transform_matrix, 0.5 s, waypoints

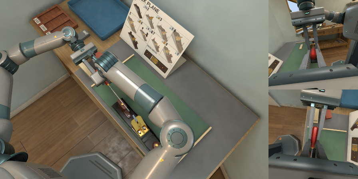R 575 128 185, 8 27 -96, 97 -26 0, 23. L 583 154 189, -25 -93 -28, -97 26 0, 24. Base. Camera 324 -221 1012, 33 23 -92, 57 -82 0
right matrix: 0.250 0.965 0.078 0.575 0.925 -0.262 0.274 0.128 0.285 0.004 -0.959 0.185; gripper: 0.023
left matrix: -0.075 -0.965 -0.251 0.583 -0.273 0.262 -0.926 0.154 0.959 -0.001 -0.283 0.189; gripper: 0.024
base: 0.000 0.000 0.000

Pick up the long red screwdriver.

right matrix: 0.250 0.965 0.077 0.575 0.926 -0.262 0.272 0.128 0.283 0.003 -0.959 0.185; gripper: 0.048
left matrix: -0.075 -0.965 -0.250 0.582 -0.274 0.261 -0.926 0.155 0.959 -0.001 -0.284 0.189; gripper: 0.000
